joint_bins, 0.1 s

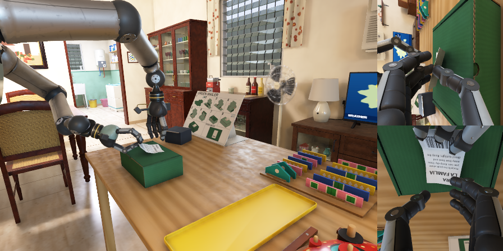R joints 97 0 -114 64 -72 17 65, 604 -4 149, -1 -1 -100, 1 100 -1, 33, tips 0 -27 145, 23 25 146, 0 24 146, -23 25 146. L joints 50 41 -108 120 42 -45 55, 507 7 123, 78 -47 -41, -44 6 -90, 0, tips 0 -4 139, 23 -23 146, 0 -15 144, -23 -23 147. Torso joints 772. Base. Camera 214 -800 411, 54 80 -25, 82 -57 -4

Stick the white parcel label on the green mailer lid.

125 128 128 129 130 125 129 69 128 128 128 128 128 128 128 128 128 128 128 128 128 128 128 128 128 128 128 0 128 128 128 128 128 128 128 128 128 128 128 128 128 128 128 128
